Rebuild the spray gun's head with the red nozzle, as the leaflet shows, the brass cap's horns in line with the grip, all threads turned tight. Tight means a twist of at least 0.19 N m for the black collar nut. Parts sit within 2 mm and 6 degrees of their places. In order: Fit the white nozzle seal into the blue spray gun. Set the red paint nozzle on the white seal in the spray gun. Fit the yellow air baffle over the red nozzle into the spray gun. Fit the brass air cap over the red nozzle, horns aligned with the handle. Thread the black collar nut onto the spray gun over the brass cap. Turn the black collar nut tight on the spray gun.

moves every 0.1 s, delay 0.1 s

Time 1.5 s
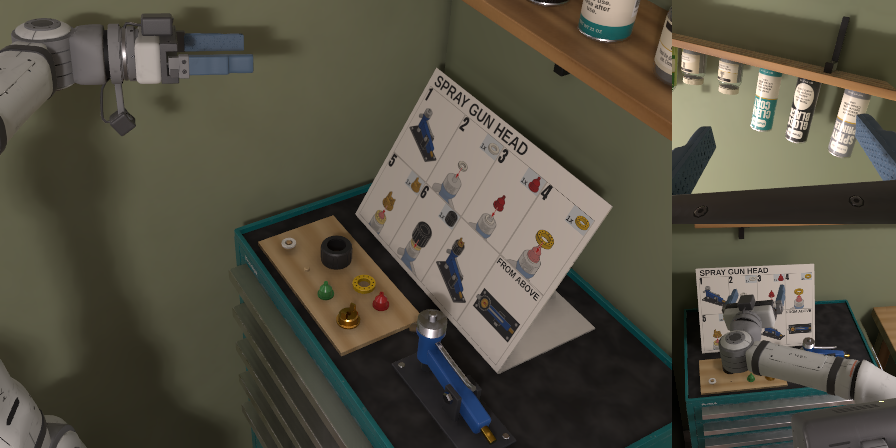C540 R479625481598507518481528594110e415615378

hold
R500503501501500501500
R501507503502500503500
R502515506505500507500
R503524509508501512500
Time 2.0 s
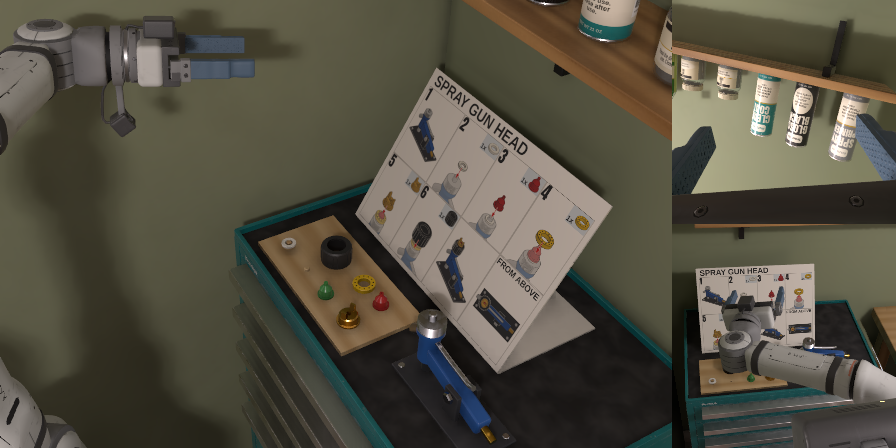C540 R480627482598510518480525595110e415615379

R504529511511502515500
R503530511512503516500
R502530511514504518500
R502530512515505519500
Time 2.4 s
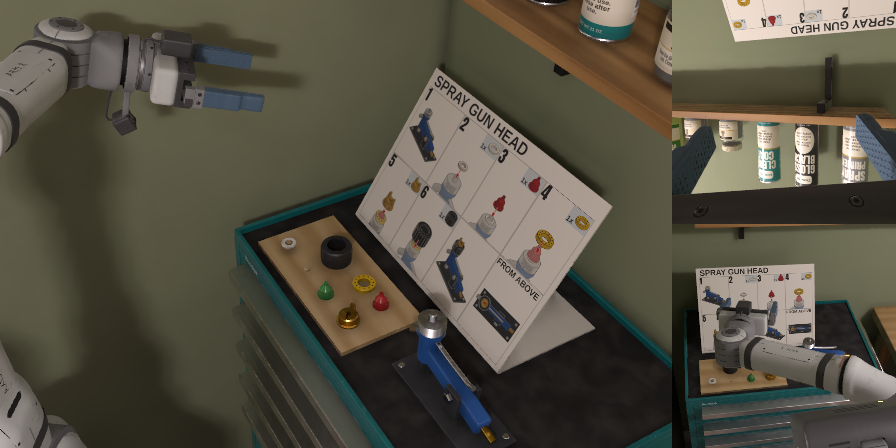C540 R481640487594529518480504598110e415615383

R502529512515507519500
R501528511516508520500
R500527511517510521500
R499527511518512521500
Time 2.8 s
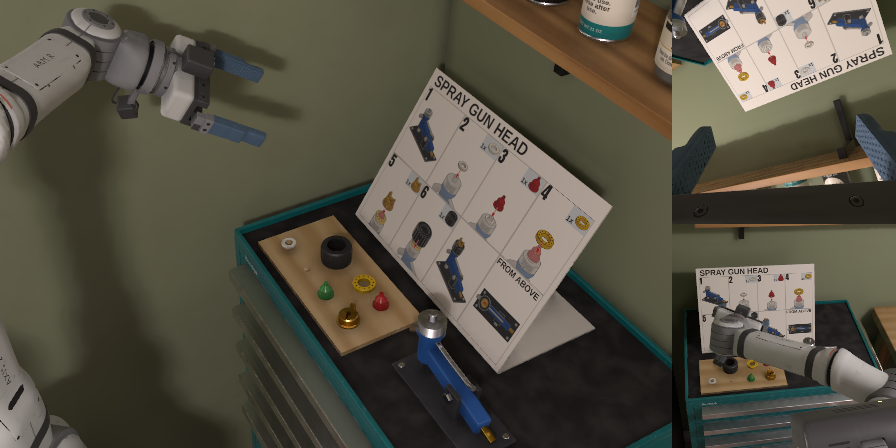C540 R482652492584551517495476597110e415614389

R499527512518513521500
R499526511518515521500
R499525510518517520500
R498525511518518520460
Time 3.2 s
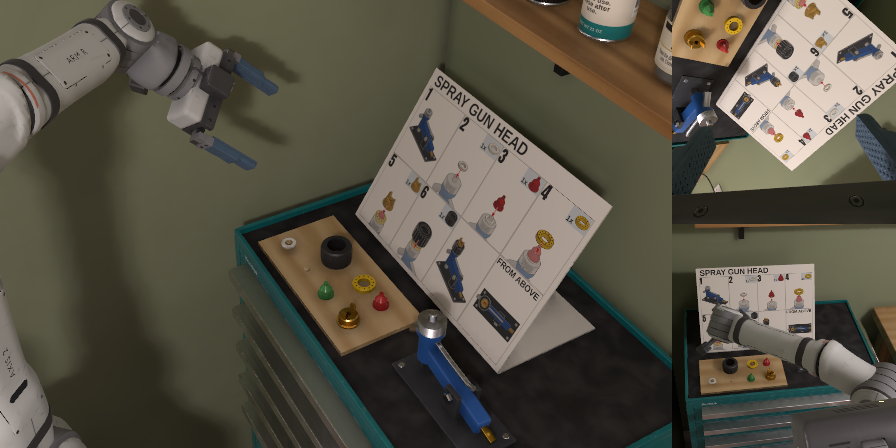C540 R481664497569570518526453584110e416614396

R498525512517518520460
R499525511517519519460
R499525510516520518460
R499524510515520517460
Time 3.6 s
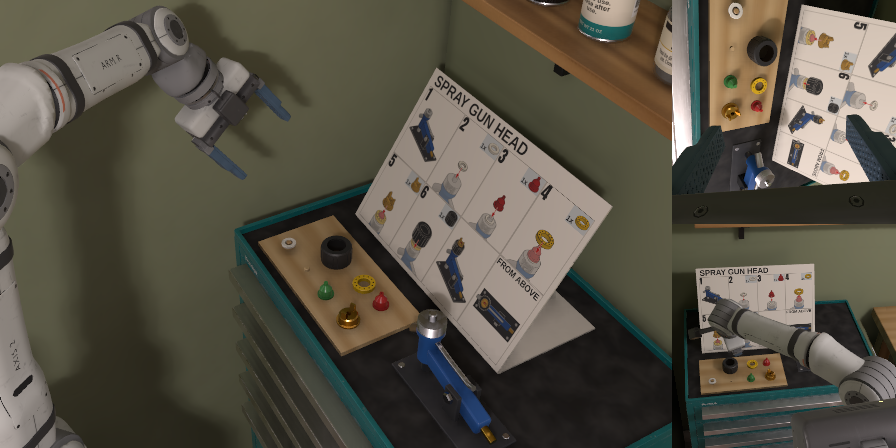C540 R480675502552583520562447558091e419614402

R499524510514520516460
R499524510513519515463
R500524509512519514500
R500525509511519513500
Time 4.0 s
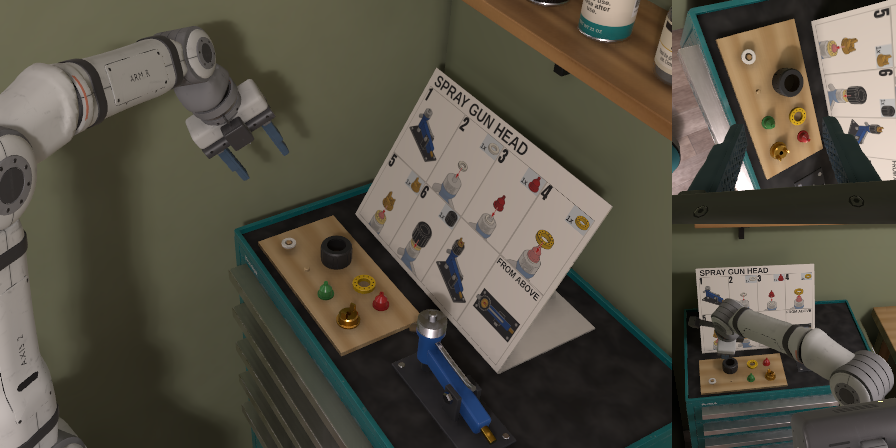C540 R480686506538589525586456524055e421615407

R500525509511518513500
R501525509510517512500
R502525508509517511500
R501526509509517511500
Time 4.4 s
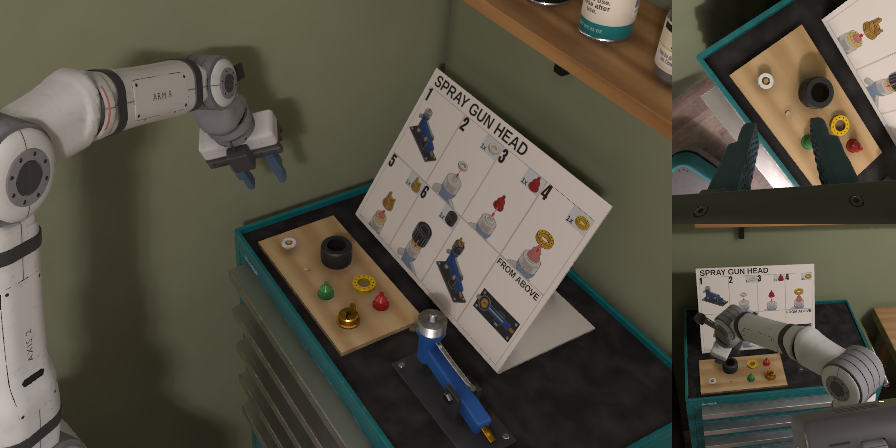C540 R481697510529591530596472493040e424616412

R501527508509516510500
R502528507508516509500
R503528507507515509500
R502528508506514508500
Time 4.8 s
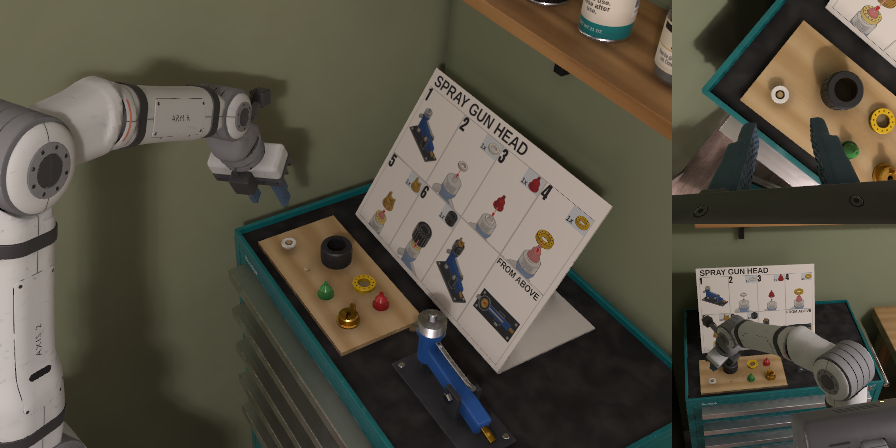C540 R481709513523591535594489466040e428618417

R502523506505511506500
R501516503504507504500
R501508501502504503500
hold
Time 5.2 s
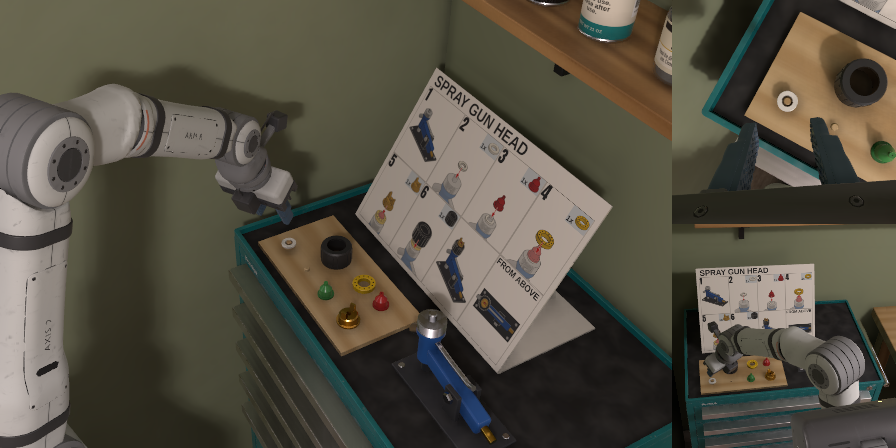C540 R482718516521590538588499453040e431619422

R500500501500500500500
hold
hold
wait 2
R502502503
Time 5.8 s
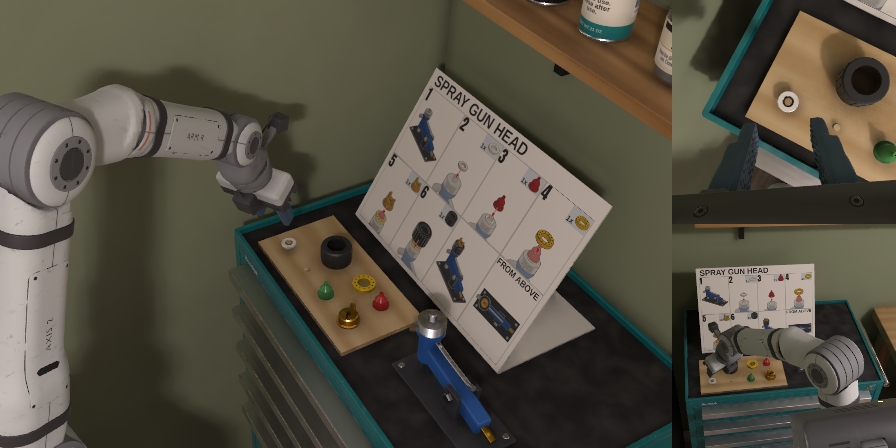C540 R482718516521590537588500452040e431620422

R505506507
R509514512
R511521515
R510528514
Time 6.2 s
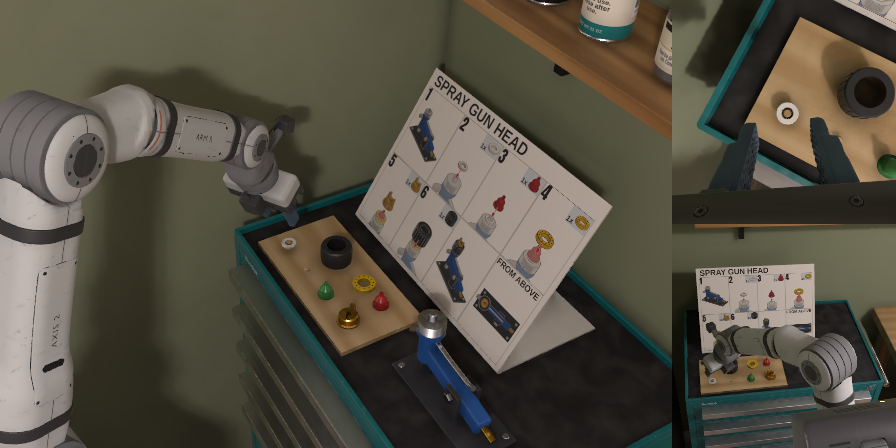C540 R485722520521590537588500452040e433621426

R507531510
R504528505
R501522502
R500515500
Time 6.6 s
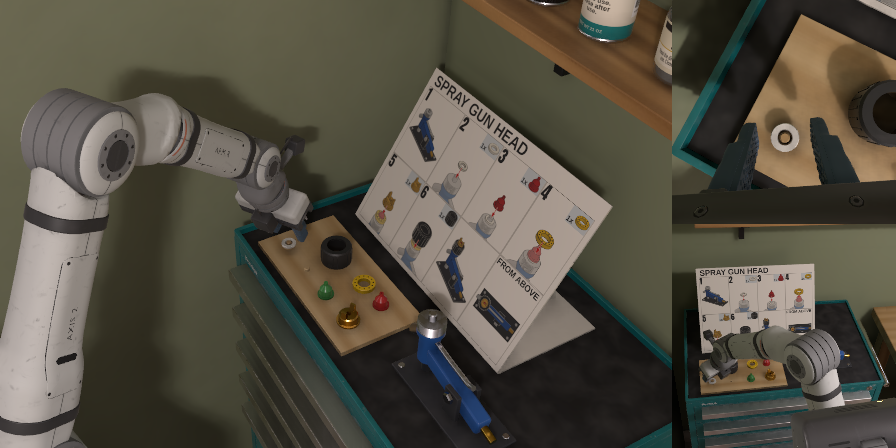C540 R488735524521590537588500452040e439626435

R500510500
R500505500
hold
hold
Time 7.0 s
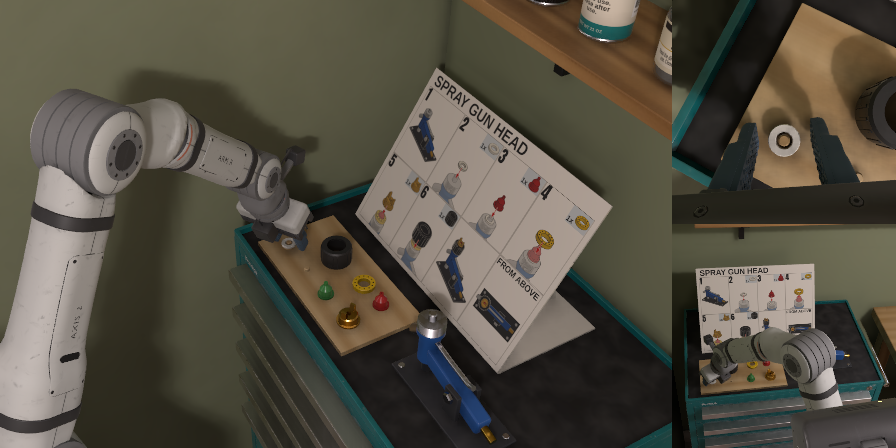C540 R488739524521590537588500452040e440628438

R500499500500500500481
R500500500
hold
hold
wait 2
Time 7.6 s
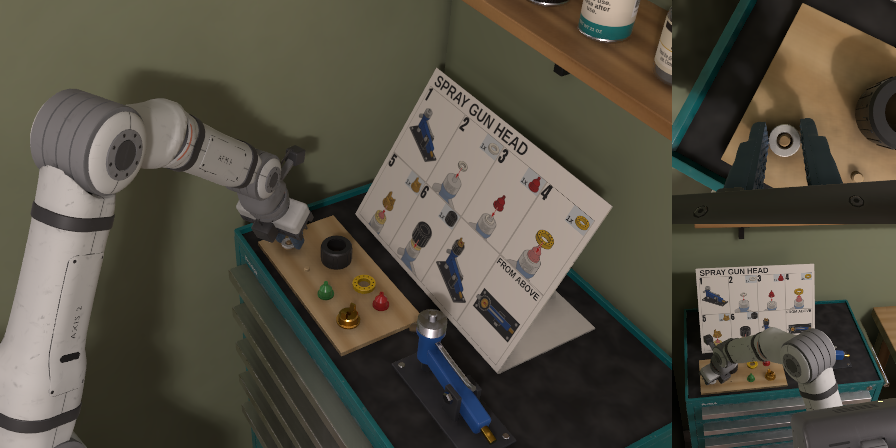C540 R488739524521590537588500452024e440628438

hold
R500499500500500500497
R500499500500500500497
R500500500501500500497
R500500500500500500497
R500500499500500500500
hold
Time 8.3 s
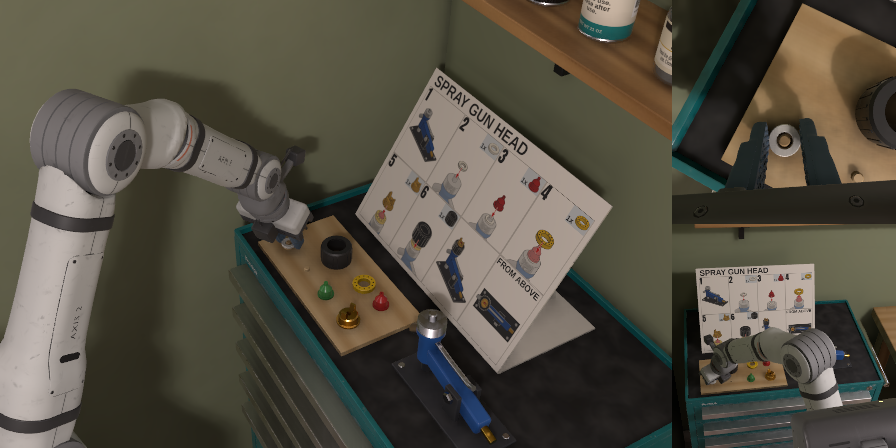C540 R488739524521590538588500452024e440628438

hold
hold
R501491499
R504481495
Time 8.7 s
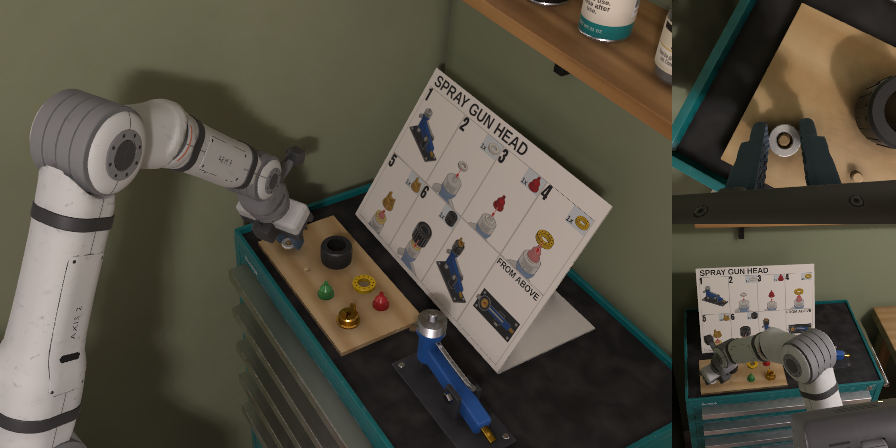C540 R488738523521590538588500452024e440628437

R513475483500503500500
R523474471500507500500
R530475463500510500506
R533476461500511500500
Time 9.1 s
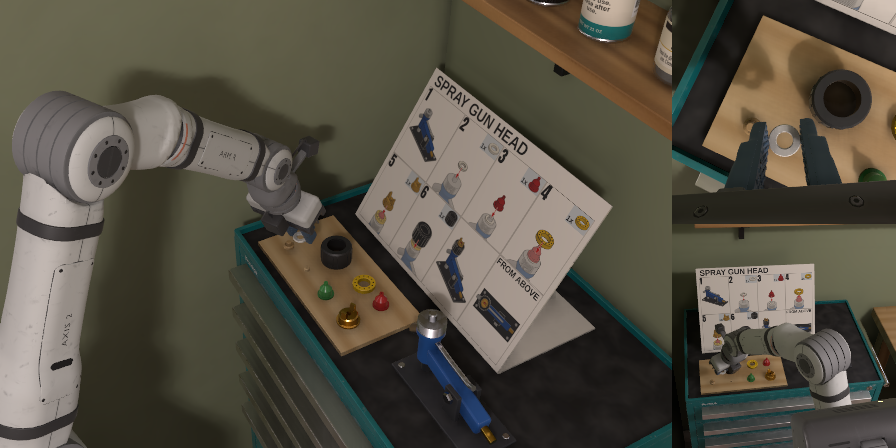C540 R495728515523590537584500446024e439624430

R534478459499512500500
R534479459499513500500
R534480459499513499500
R534481458500513499500
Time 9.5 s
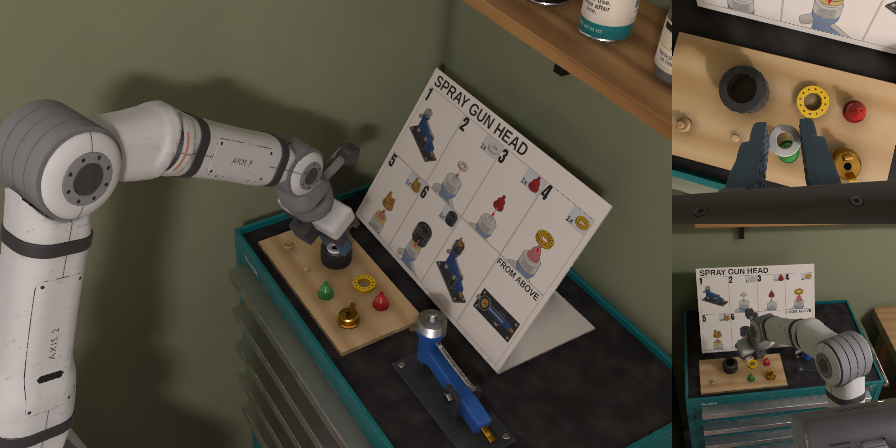C540 R510718497529590532573500432024e438620419

R535483457500513500500
R535484457499512500500
R535486458499512500500
R535488457500512499500
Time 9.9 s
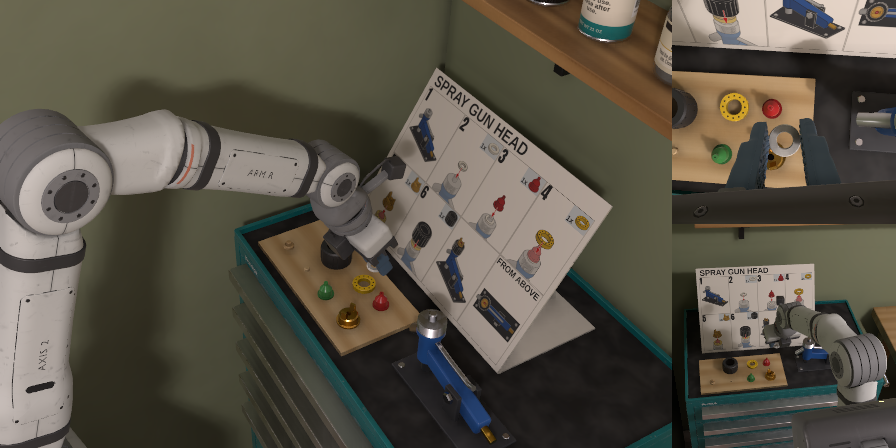C540 R525711478534590526559500420024e438618412

R535491457500511499500
R533494459499510500500
R526498468499507500500
R518501479
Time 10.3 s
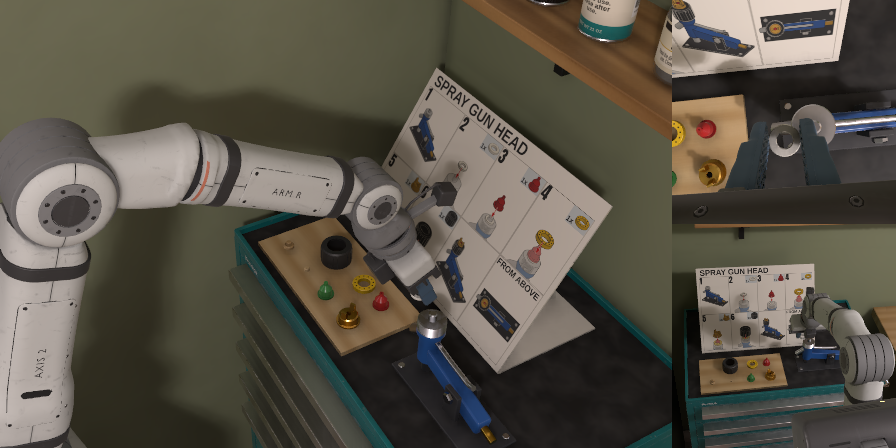C540 R539707460538590520546500411024e441618408

R508502489500501499500
R502501497500501500500
hold
hold
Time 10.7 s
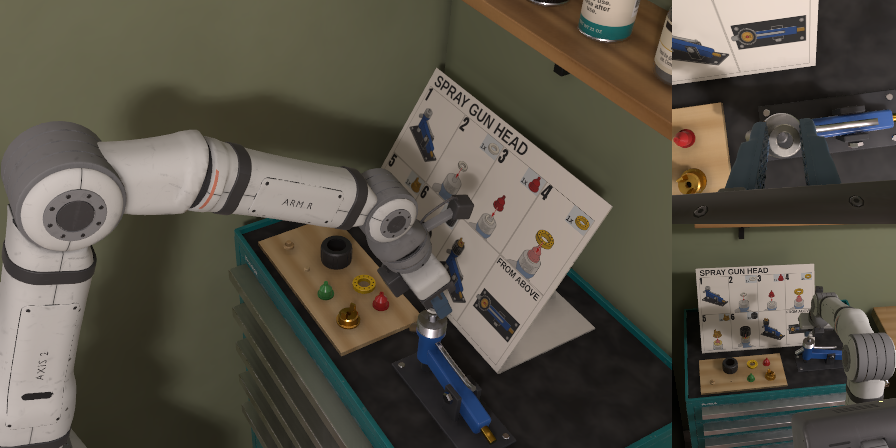C540 R542708456539590519544500410024e442619407

R500500500
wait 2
R500503501
R500507503
R500509502
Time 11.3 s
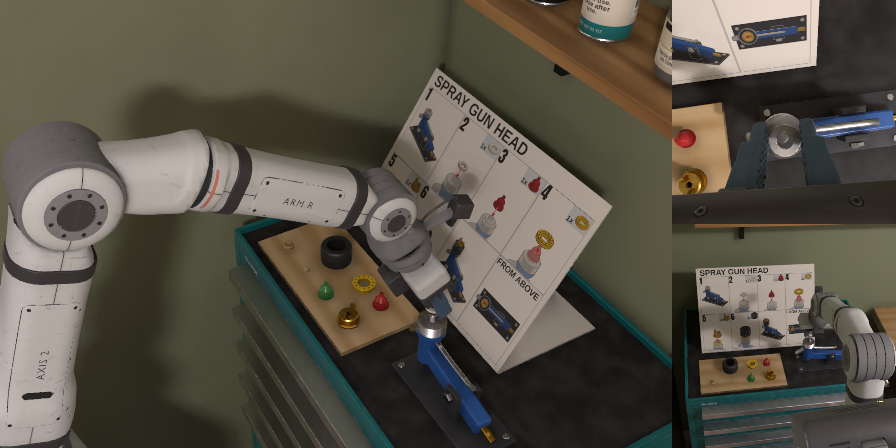C540 R542708456539590519544500410024e443619407

R500509501
R500508500
R500507500
R500506500
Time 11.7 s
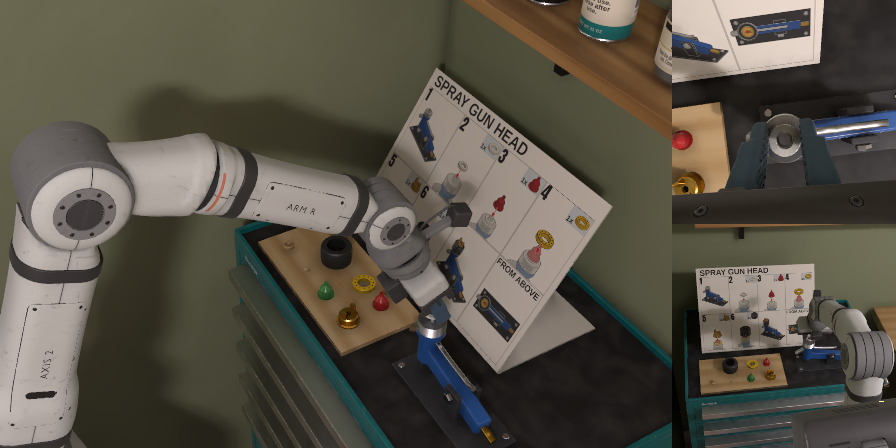C540 R542712457538590519544500410024e444619408

R500506500
hold
hold
R500501500500500500510
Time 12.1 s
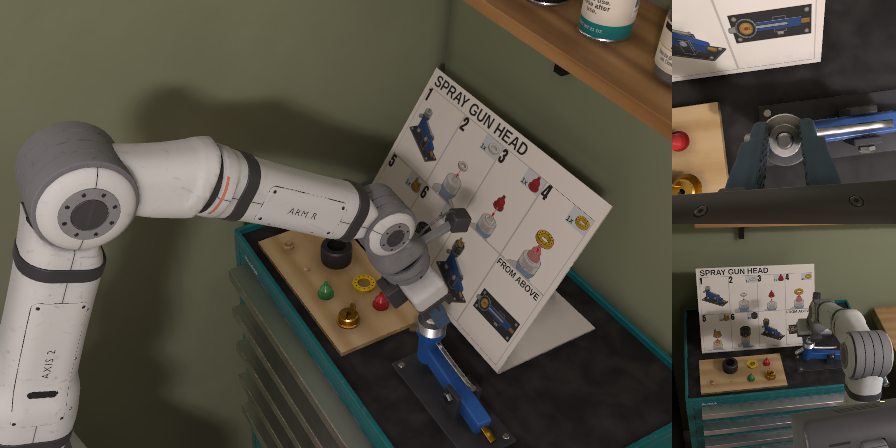C540 R542714457539590519544500410024e445620408

hold
hold
hold
hold
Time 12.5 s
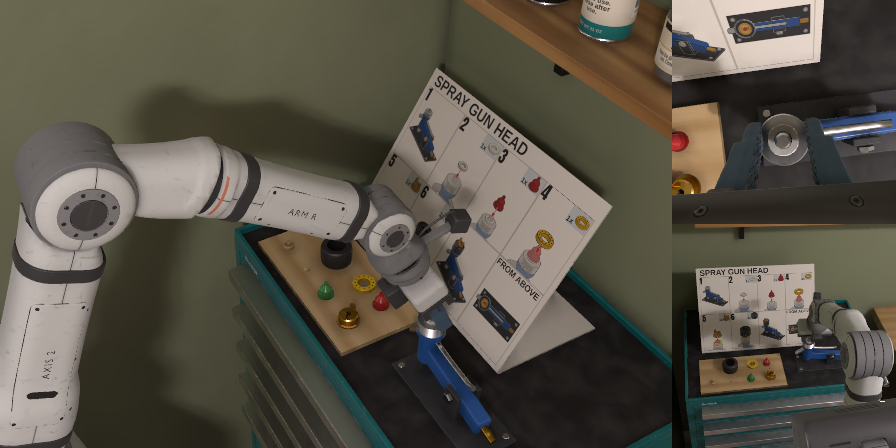C540 R542714457539590519544500410033e445620408

hold
R499494502500500500505
R497487505500498500500
R491486516500490500500
R485491529500480500500
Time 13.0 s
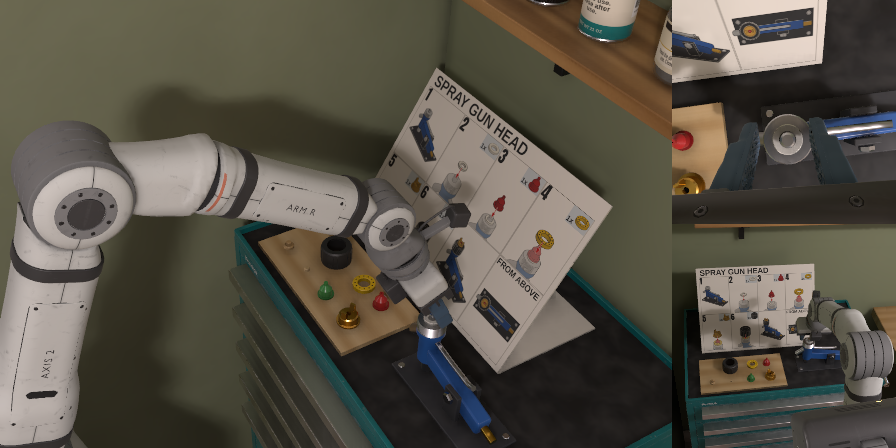C540 R542712458539590520545500411038e444619408

R482502538500473500500
R480512541500470500500
R479520539500468500500
R480526536500468500500
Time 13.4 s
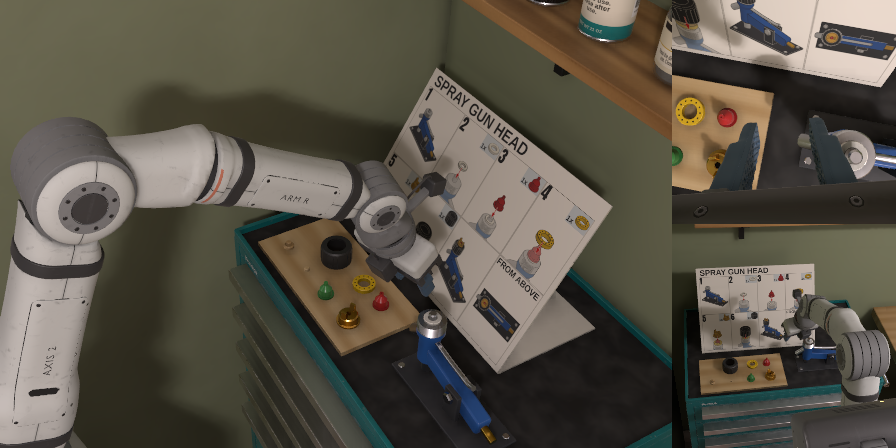C540 R534712473529590532574500433038e445620411

R482532532500468500500
R485535526500471500500
R490529517500479500500
R495521508500488500500
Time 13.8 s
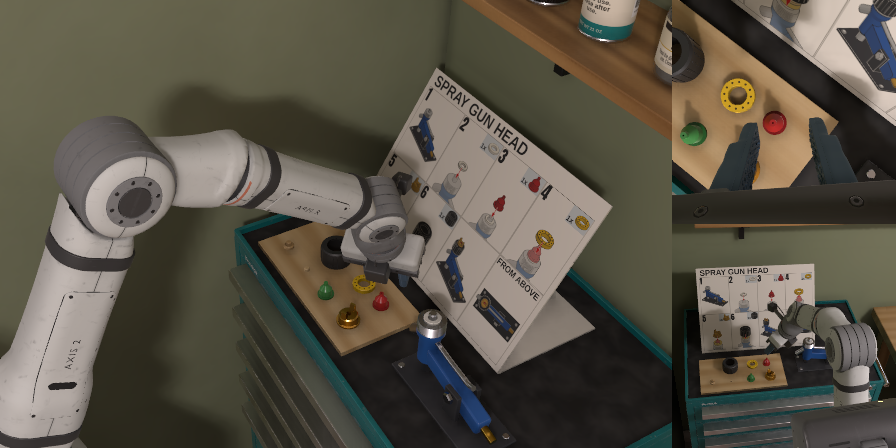C540 R527725487512590541596500473038e453624418

R498510502
R499503500
R499500500501500500500
hold
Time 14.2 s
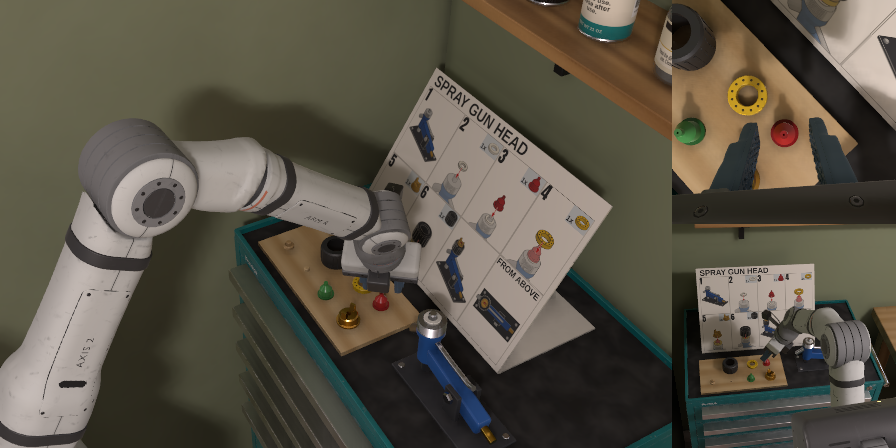C540 R525731489507590542599500484038e456627421

hold
R501503501
R501508501
R501514501
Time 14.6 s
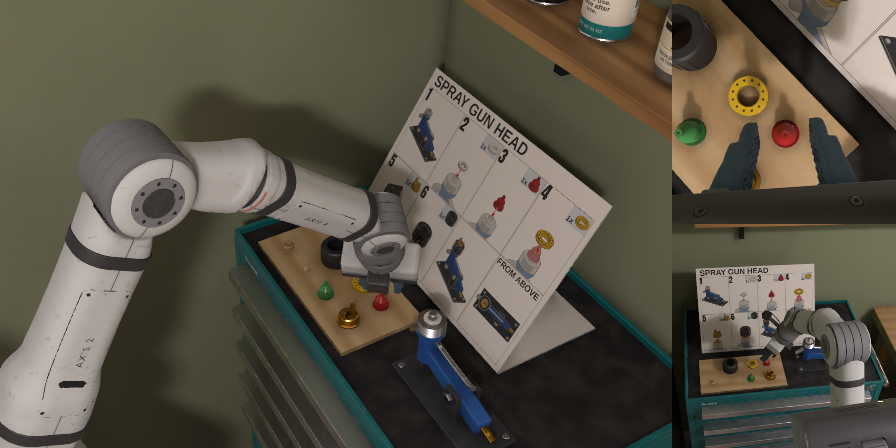C540 R525732489507590543599500484038e456627421

R500516501
R499514500
R500510500
R500505499
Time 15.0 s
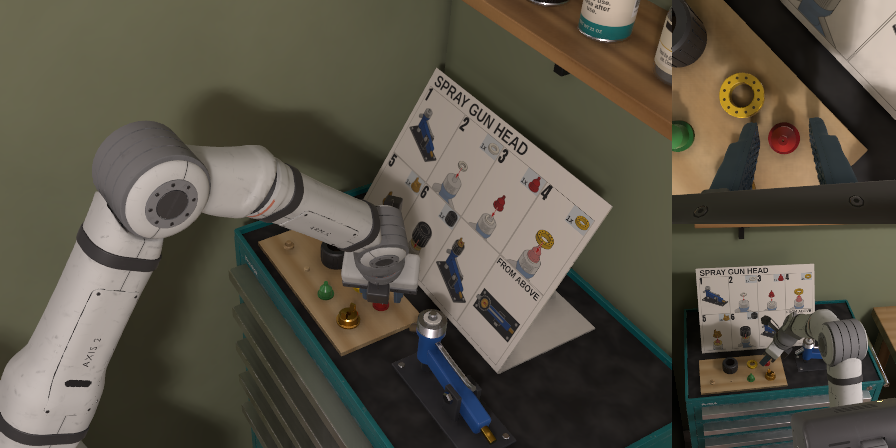C540 R525738490507590543599500484038e459629423

hold
hold
R500499500500500500476
hold
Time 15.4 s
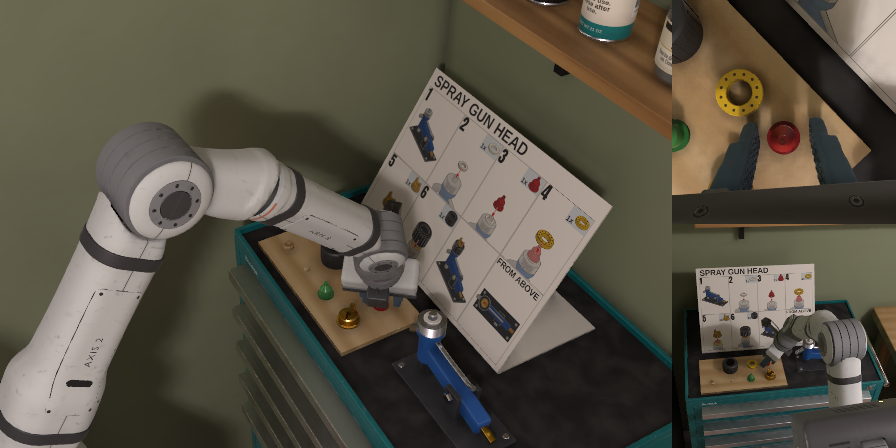C540 R525739489507590543599500484038e460629423

hold
R499500500
hold
hold
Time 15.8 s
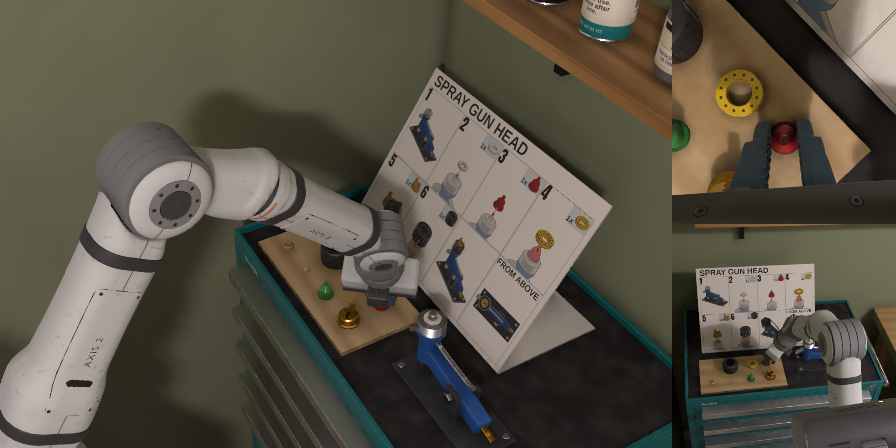C540 R525739489507590543599500484019e460629423

R500500500500500500493
R500500500500500500504
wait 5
R501492499
R502482497500503500500
R506469489500512500500
R510460481500522500500
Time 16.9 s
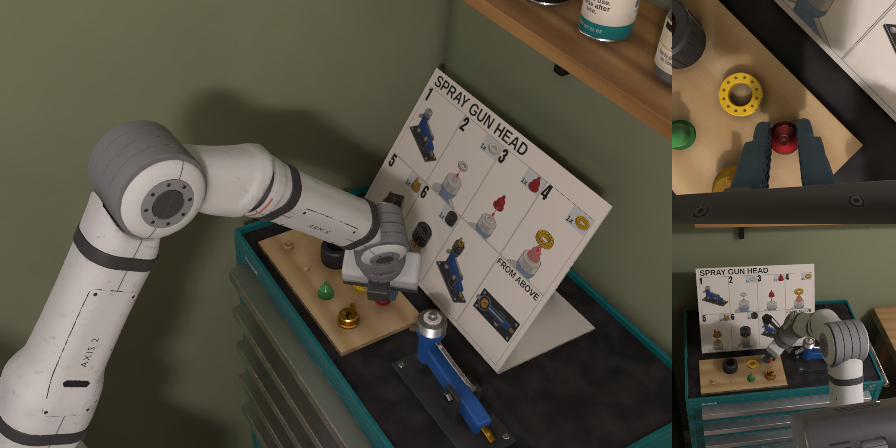C540 R526734488509590542598500480019e458628422

R513457475500528500500
R516459471500531500500
R518463467500532500500
R519466463500532500500
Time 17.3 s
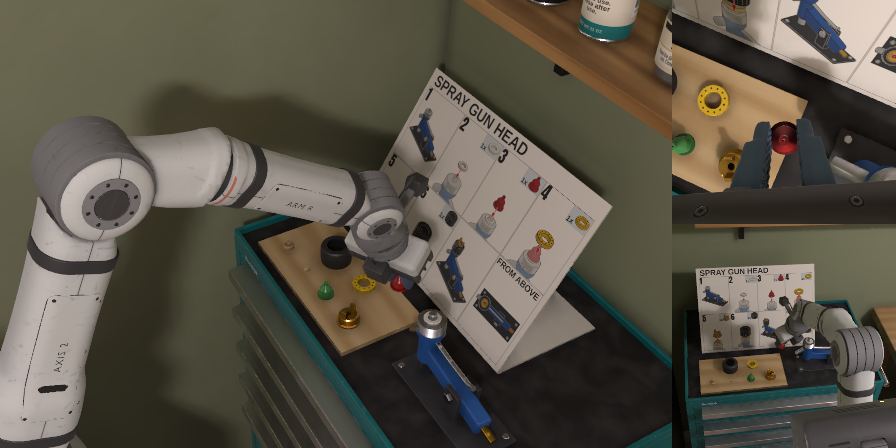C540 R532716477526590535581500441019e448621414

R520473461500530500500
R520482460500527500500
R516494469499519500500
R510503480499510500500
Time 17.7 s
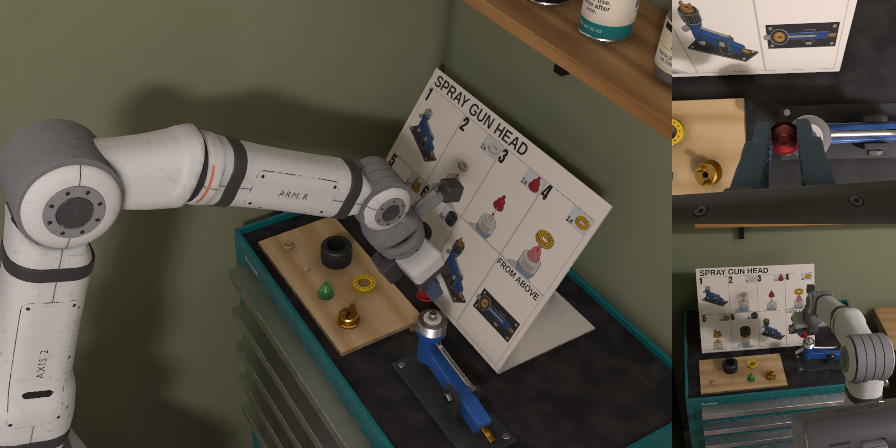C540 R541706460538590522550500413019e442619408

R504505491500504500500
hold
hold
hold
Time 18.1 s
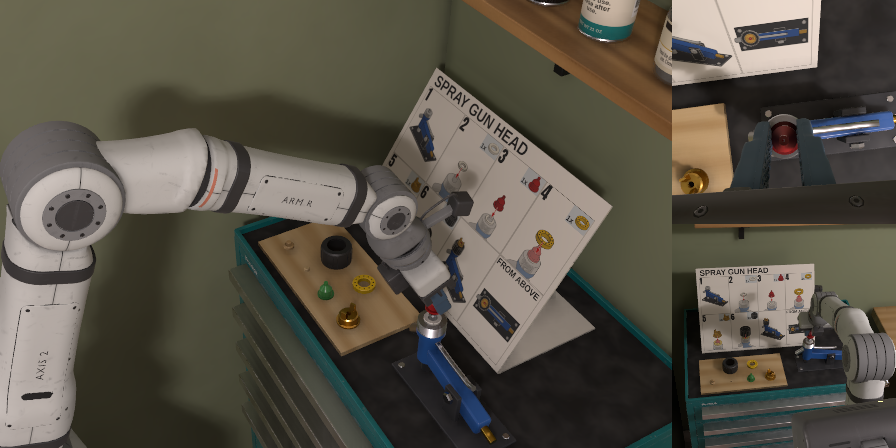C540 R542707457539590519545500411019e442619407

hold
hold
R500500500
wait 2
R500504500
R500507500
R500508500
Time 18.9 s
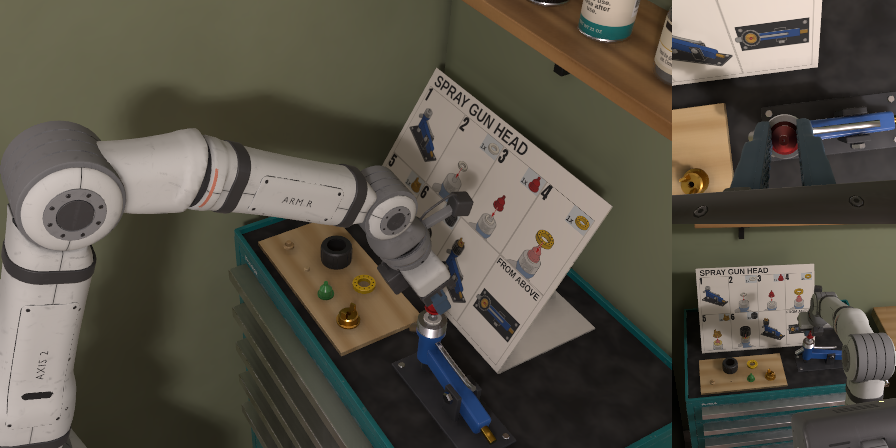C540 R542708457539590519545500411019e443619407

R499508500
R499507500
R500506500
hold
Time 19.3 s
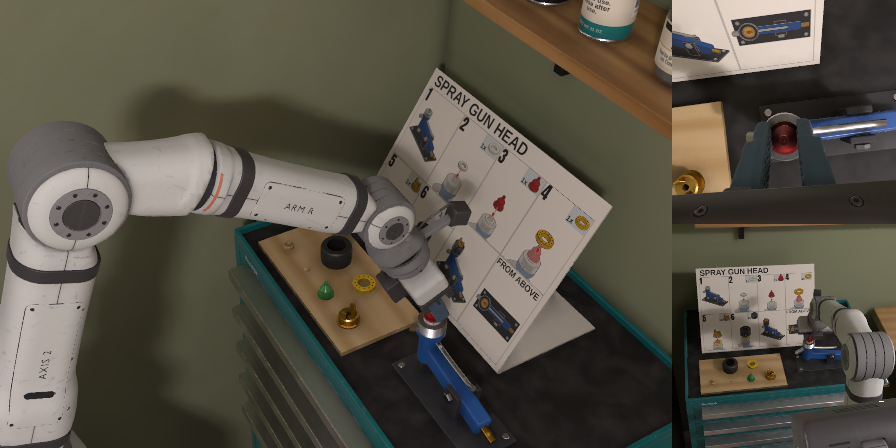C540 R542711457539590519545500411019e444619408

R500501500
hold
hold
R500500500500500500512
hold
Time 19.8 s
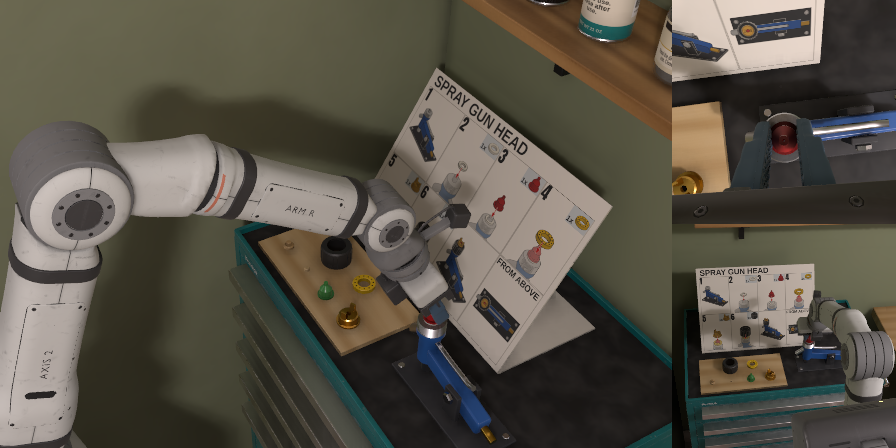C540 R542712457539590519545500411019e444619408

hold
hold
R500500500
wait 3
R500490500500500500521
R498481503
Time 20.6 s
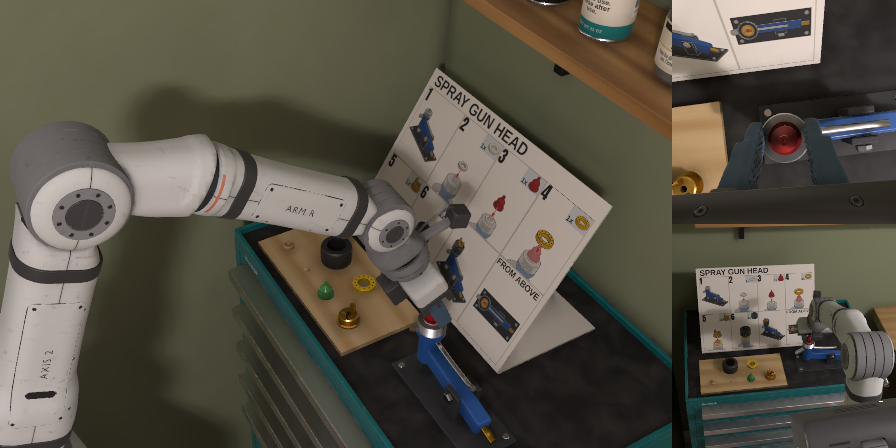C540 R542712457539590519545500411031e444619408

R492476514500497500500
R486477527500495500500
R480489539500493500500
R476503546500491500500
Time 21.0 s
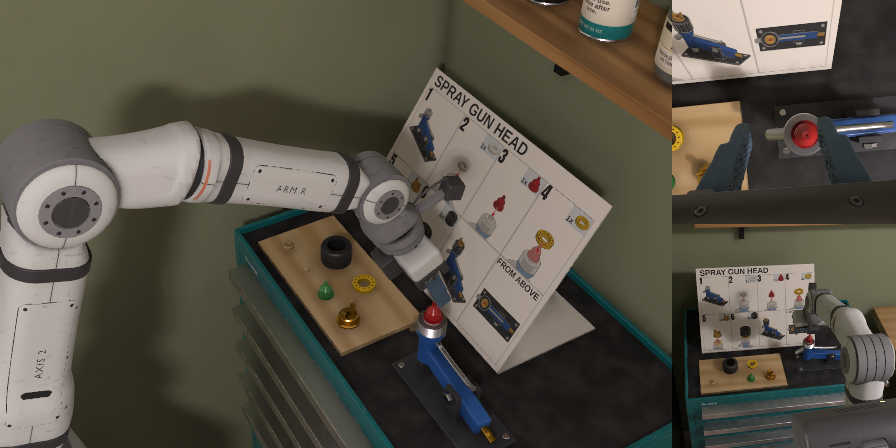C540 R539703463538590521548500412052e440618408

R475515548500490500500
R476522546500491500500
R478529542501491500500
R480534539501490500500
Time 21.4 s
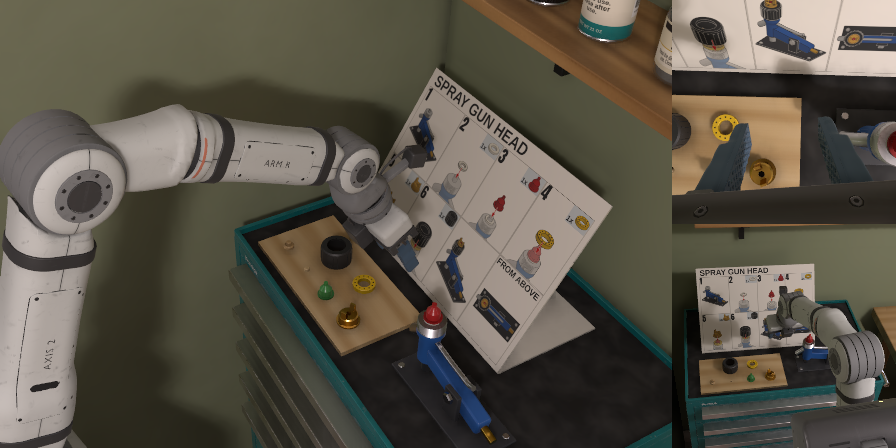C540 R529708483535590525559499420052e441619414

R483540534500491500500
R485542527500492500500
R490535517501494500500
R495524508
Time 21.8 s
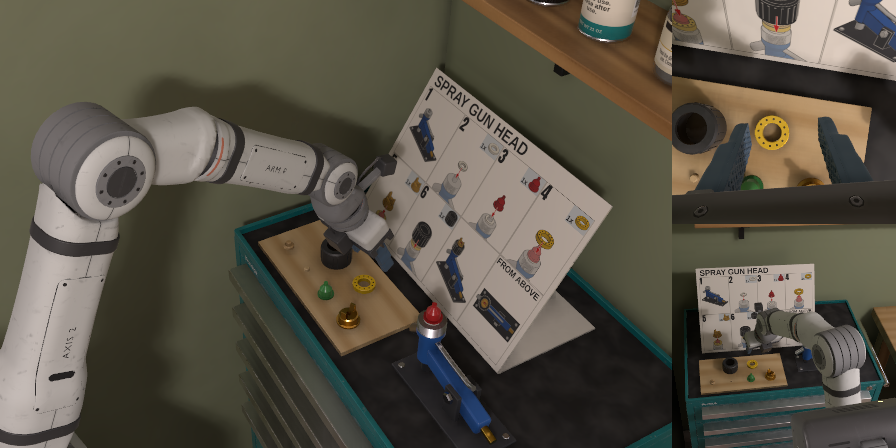C540 R521725498532590530570499428052e446624424

R498512503
R499504501
hold
hold
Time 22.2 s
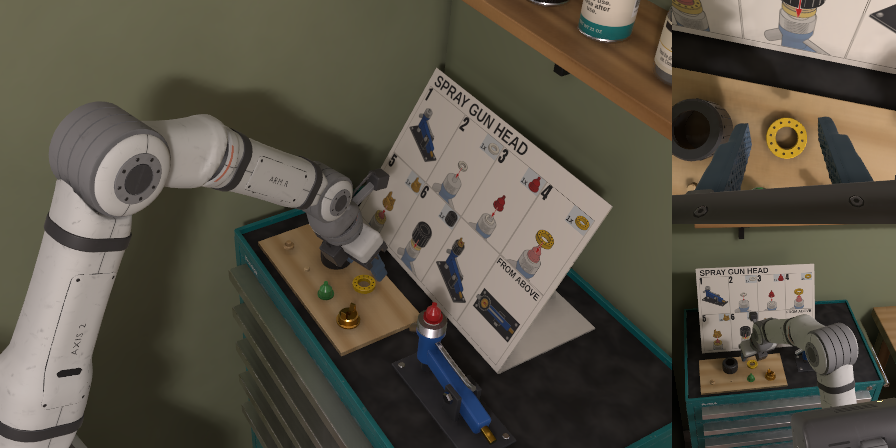C540 R520732500531590531571500430052e448626427

R500504499
R500509499
R500514499
R501516500
